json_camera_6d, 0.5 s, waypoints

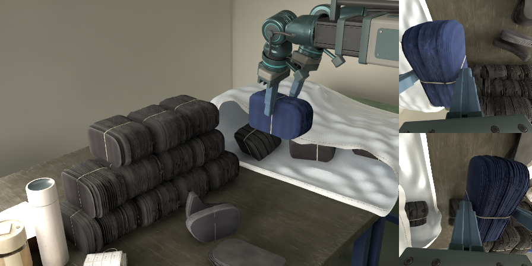R 253 -86 1206, -26 87 42, -67 15 -72, 0. L 183 -59 1147, 0 76 65, -72 45 -53, 0. Camera 737, -3 -92 -39
{"right": {"position": [0.253, -0.086, 1.206], "rotation": [0.692, 0.467, -0.550, -0.674, 0.146, -0.724], "gripper": 0.000}, "left": {"position": [0.183, -0.059, 1.147], "rotation": [0.695, 0.472, -0.542, -0.719, 0.454, -0.527], "gripper": 0.000}}

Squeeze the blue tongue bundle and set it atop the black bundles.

{"right": {"position": [0.248, -0.135, 1.182], "rotation": [0.696, 0.457, -0.554, -0.674, 0.148, -0.724], "gripper": 0.001}, "left": {"position": [0.184, -0.110, 1.127], "rotation": [0.695, 0.463, -0.550, -0.719, 0.450, -0.529], "gripper": 0.000}}
